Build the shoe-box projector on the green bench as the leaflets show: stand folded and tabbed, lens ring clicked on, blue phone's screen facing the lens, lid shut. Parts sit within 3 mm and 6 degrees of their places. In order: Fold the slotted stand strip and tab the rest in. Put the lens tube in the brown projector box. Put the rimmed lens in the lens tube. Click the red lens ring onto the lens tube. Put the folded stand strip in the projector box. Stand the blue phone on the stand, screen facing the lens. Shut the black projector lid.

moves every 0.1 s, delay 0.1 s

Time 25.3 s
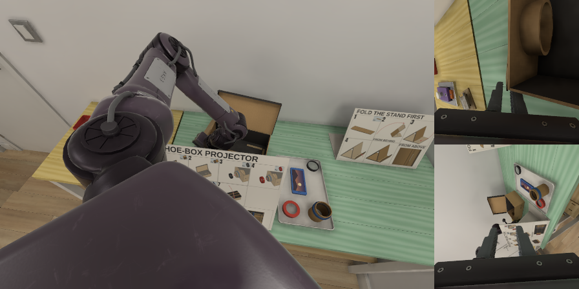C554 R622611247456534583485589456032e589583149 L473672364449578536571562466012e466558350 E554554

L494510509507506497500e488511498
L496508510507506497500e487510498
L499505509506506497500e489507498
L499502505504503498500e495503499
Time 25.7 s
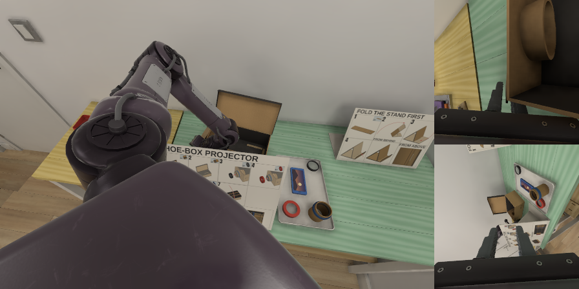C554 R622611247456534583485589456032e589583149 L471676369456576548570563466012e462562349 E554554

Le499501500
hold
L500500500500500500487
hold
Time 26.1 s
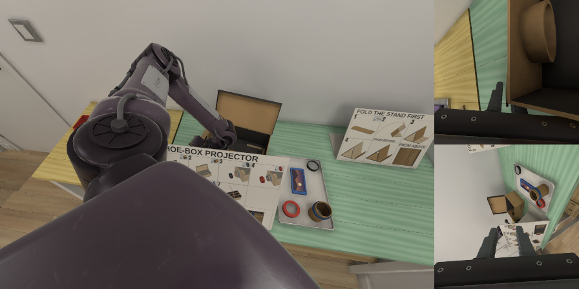C554 R622611247456534583485589456032e589583149 L471676370458575551570563466012e460563349 E554554

Le498502500
hold
hold
hold
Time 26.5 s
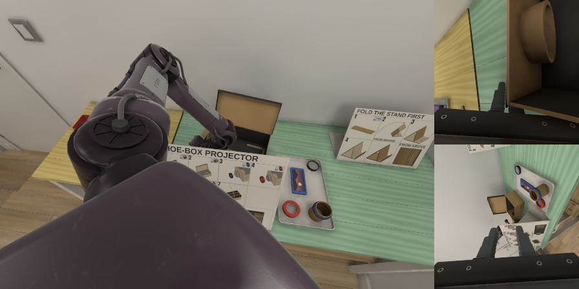C554 R622610247456534583485589456032e589583149 L471676370458575551570562466003e459563349 E554554

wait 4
L498499499
hold
L499500499
hold
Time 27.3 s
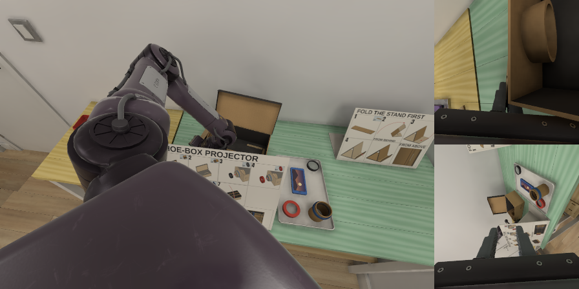C554 R622611247456534583485589456032e589583149 L471676370458575551570563466002e459563349 E554554

hold
R503487508505507500500e494500492 L489495503e482499499
R508473518510513500500e486507486 L478489507
R511460525516516498500 L473486508
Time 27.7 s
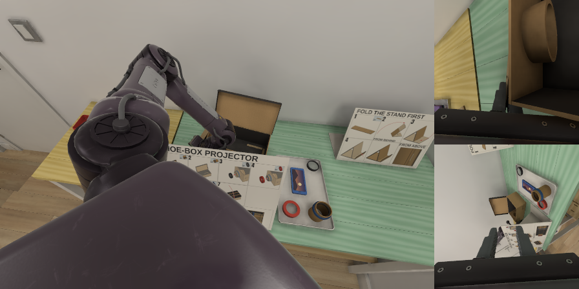C554 R623609249460531586483590460032e587583147 L469676370457575551570563466002e455563348 E554554

R515451529521515496500 L476483509
R515452527520503493500 L481477510
R512457524517490489500 L485472511
R506466520514484488500 L487465511499501497500
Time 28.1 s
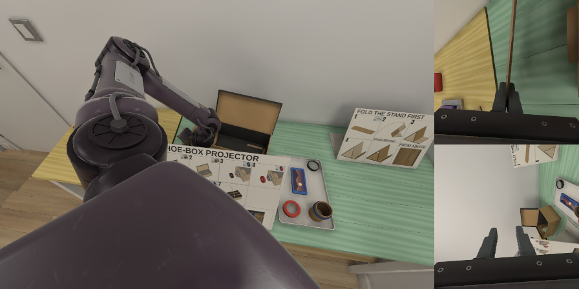C554 R630589261475508596484598488032e585590149 L460668375458575551570562466002e441557346 E554554

R497478517510482490500 L488456510497502493500
R493486509505487493500 L491449507495502488500
L497446505494503485500
R497498498 L505444501493503483500
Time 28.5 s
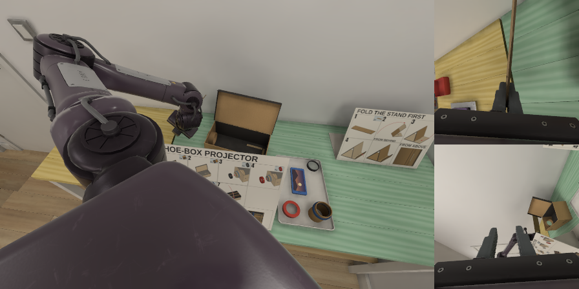C554 R630579268453499588500600501032e597579162 L454649378467582548576553462002e416550330 E554554

R500500498500500500500 L513444498492503482500
L521447495490504482500e488489481
Re501498502 L528449491489504482500e495479491
L534452486489504482500e498478495
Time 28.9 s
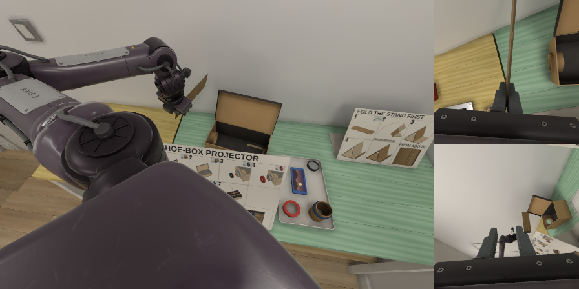C554 R630579269453499588501600501032e599579163 L460625379493592538584526452002e403547315 E554554

L539455481489505482500e501477498
L542459476488505482500e504474500
L545464472488504482500e506477501
L548468470488504483500e505487504
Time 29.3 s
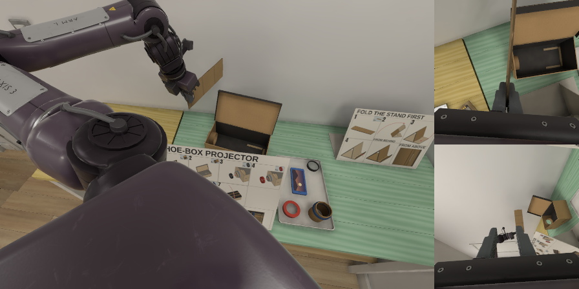C554 R630579269453499588501600501032e599579163 L476605371521595522583495445002e403537312 E554554

L549472467487505483500
L550477465487505484500
L550480463488505485500
R498499499 L549482461488505485500
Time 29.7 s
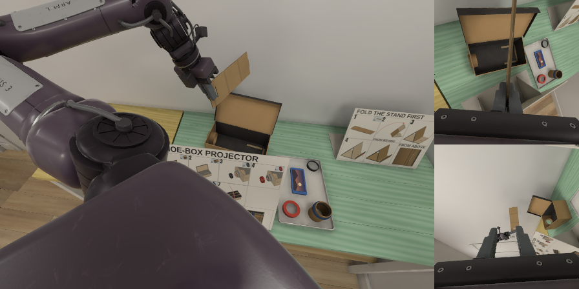C554 R630579269453499588501600501032e599579163 L497592358544590503574465443002e404535314 E554554

L548485459487505486500
L547488457487505487500
L547490456488505487500e511512517
L546493455487505487500e513512518
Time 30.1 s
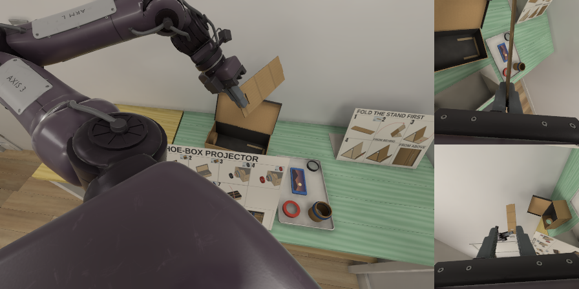C554 R630579269453499588501600501032e598579163 L518585340561578484560441446002e407539319 E554554

L544495455487506488500e515510521
L542496453488506489500
L541498452488505489500
L539500451487505489500
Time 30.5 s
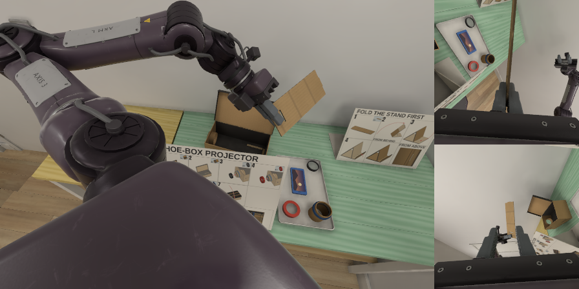C554 R630579269453499588501600501032e598579163 L535583323570563468546425452002e413544327 E554554

L538501450487506489500
L536502449487506490500
L534503449486506490500
L533503448486506490500
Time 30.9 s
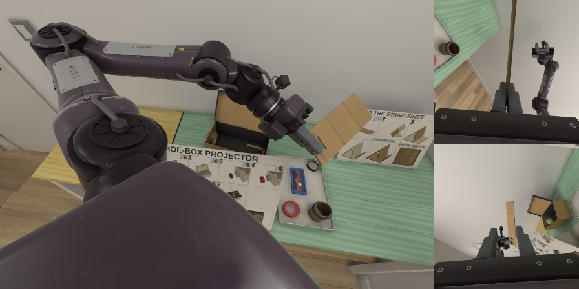C554 R630579269453499588501600501032e598579163 L555583299576542449527410466002e425548338 E554554

L532502448487506490500
L531500447487506491500e554528518
L530498447487507491500
L530492450488507492500
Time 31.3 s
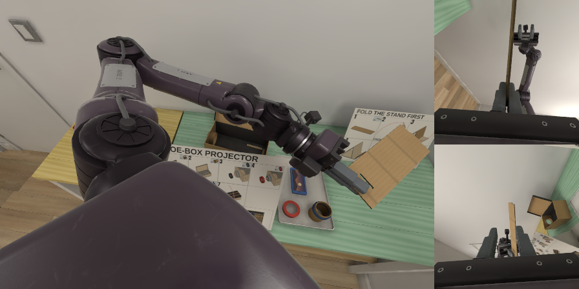C554 R629579269453499588501600501032e598579163 L569583277574519436510402482002e445559347 E554554

L530487456488505493500
L521489469492503496500
L508495486496502499500
hold
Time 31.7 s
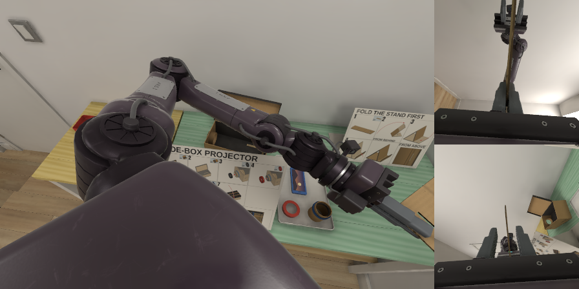C554 R629579269453499588501600501032e597579163 L581579259570501428499400497002e466570348 E554554

hold
hold
hold
hold
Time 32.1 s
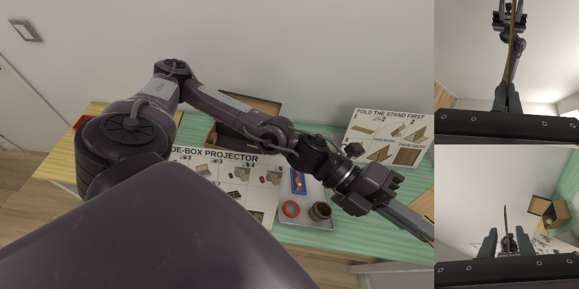C554 R629579269453499588501600501032e598579163 L581579259569500428499400498002e468570347 E554554

R497499500 L499501499
hold
hold
R497499501 L499499500
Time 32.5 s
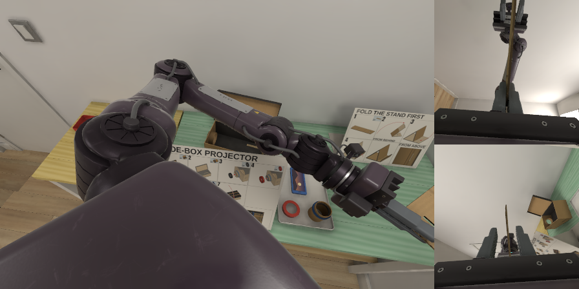C554 R629579269453499588501600501032e597579163 L582579258569500428499400498002e468571347 E554554

R492499508501501499500
R487498515
R486498518
R488498517
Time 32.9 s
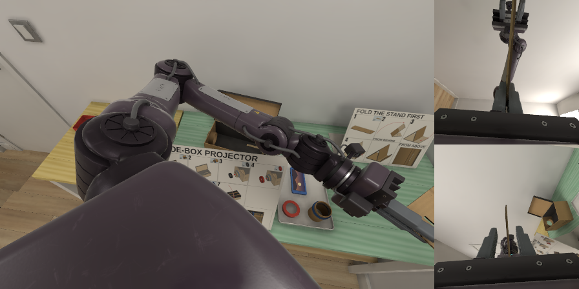C554 R626578272453499588501600502032e596582163 L582579258569500428499400498002e468571348 E554554

R492499510
hold
hold
R499499499500500500468
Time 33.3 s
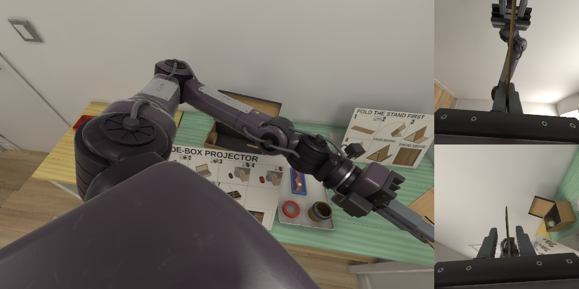C554 R624578277453499588501600502032e596584165 L582579258569500428499400498002e468571347 E554554

hold
hold
hold
hold
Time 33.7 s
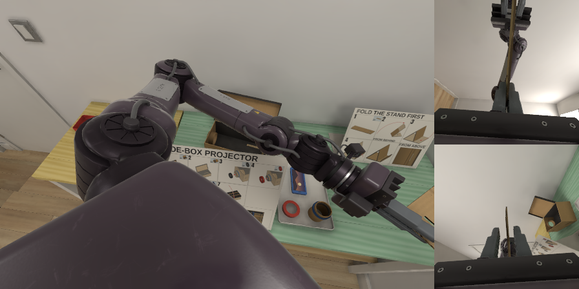C554 R624578277453499588501600502016e596584165 L582579258569500428499400498002e468571347 E554554

hold
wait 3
L498499500500500499518
hold
hold
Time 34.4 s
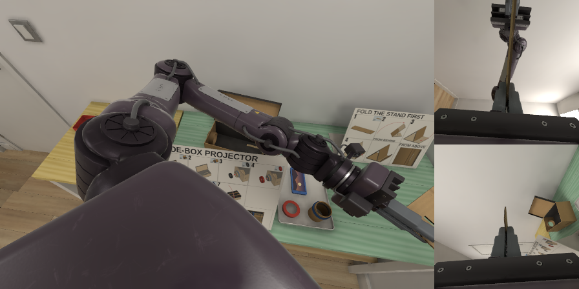C554 R624578277453499588501600502002e596584165 L582579258569500428498400498002e468571347 E554554

hold
hold
hold
L499500501
L502500507500505500500
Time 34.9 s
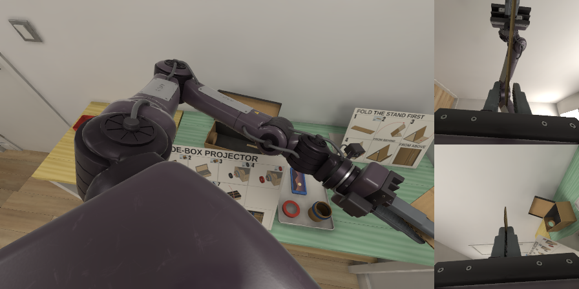C554 R624578277453499588501600502002e596584165 L582579258569500428498400498020e468571347 E554554

L506499514500510500500
L508499518500512500500
L507499519500512501500
L506499518501512500500
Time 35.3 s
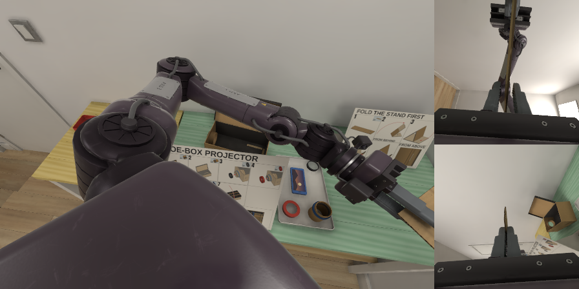C554 R624578277453499588501600502002e596584165 L584579264560500420498400499020e470569348 E554554

L505499516501511500500
L503498510500507500500
hold
hold
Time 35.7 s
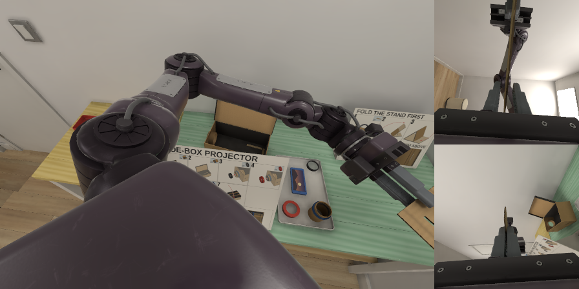C554 R624578277453499588501600502002e596584165 L587579270547501412498400498020e475567348 E554554

L498500499500500500479
hold
hold
L499499499
